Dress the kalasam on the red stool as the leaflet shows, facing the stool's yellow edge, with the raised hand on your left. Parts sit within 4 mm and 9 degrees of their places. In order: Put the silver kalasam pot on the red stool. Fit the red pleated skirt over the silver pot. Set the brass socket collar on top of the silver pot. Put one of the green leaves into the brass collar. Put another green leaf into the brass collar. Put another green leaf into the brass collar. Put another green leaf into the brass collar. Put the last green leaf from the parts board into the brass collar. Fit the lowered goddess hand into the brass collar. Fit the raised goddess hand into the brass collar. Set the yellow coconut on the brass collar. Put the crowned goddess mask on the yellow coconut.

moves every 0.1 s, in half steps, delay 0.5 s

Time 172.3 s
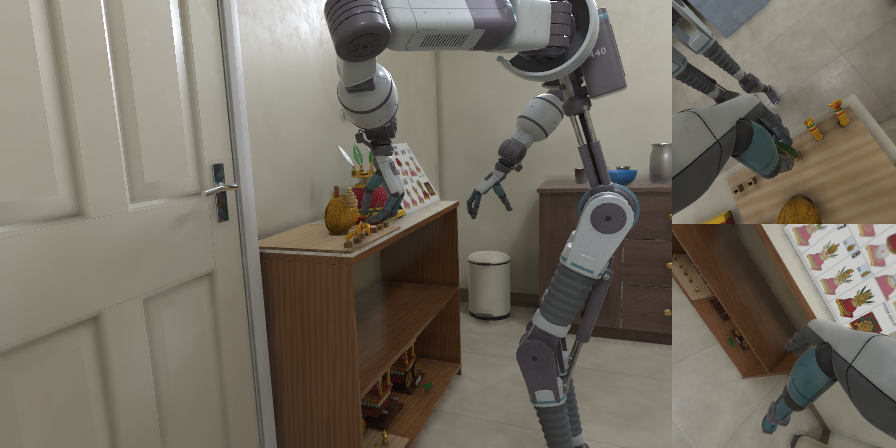C509 R651580766518596521402515515119t521486652i530630654m506630654e743438757 L522553615450582526427443538013t522459653i534426655m509426655e514442518

Lt500497499i499502499m500502499
Lt501494497i499504498m499503498
hold
L500498500t501492498i499505499m499505498
L500492500
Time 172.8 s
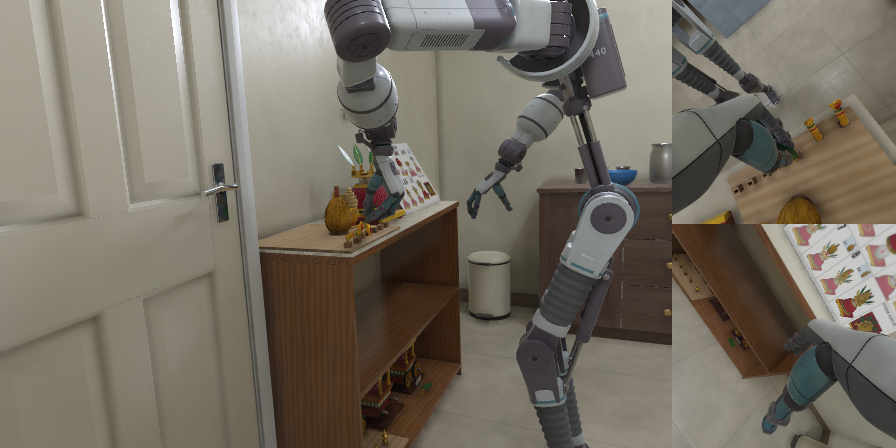C509 R651579766518596521402515515119t521486652i530630654m506630654e743438757 L523553615450582526427443538000t521454654i534434655m509434655e514442518

L500482500
L500470500
L500454500
L500440500
L500426500e509462484
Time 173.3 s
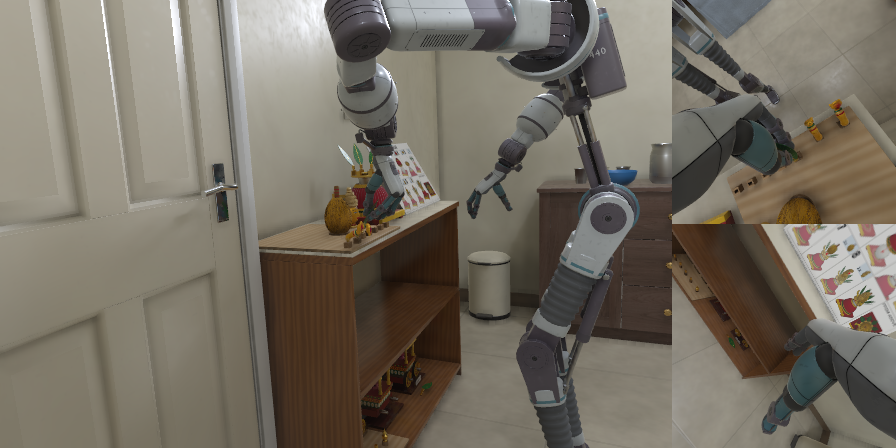C509 R651580766518596521402515515119t521486652i530630654m506630654e743438757 L522553615450582526427443539000t521453653i534435655m509435655e514442518

L500422500e510460485
L500438500e509470487
L500462500
L500486500
hold
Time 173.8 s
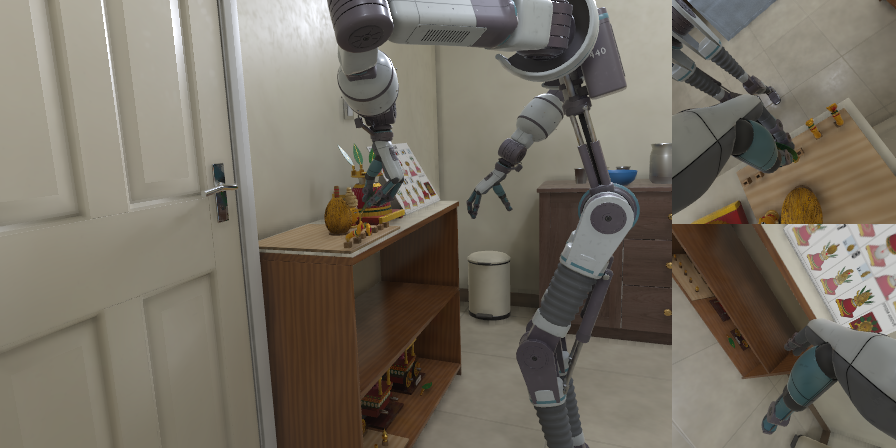C509 R651580766518596521402515515119t521486652i530630654m506630654e743438757 L523539615450582527427443538000t521453654i534435655m509435655e516436514

hold
hold
L499494507500488500500
L497488519500472500500
L496480536501450498500
